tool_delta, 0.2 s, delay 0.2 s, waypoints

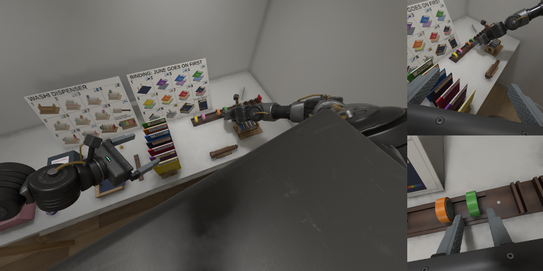R 142 768 593, -23 76 60, 93 0 36, 37. L -187 446 204, 55 53 65, 74 6 -67, 110. Base. Camera 1605, 0 87 49, 100 0 0

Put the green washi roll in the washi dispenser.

R500501500500501499463 L500500500 B500500500
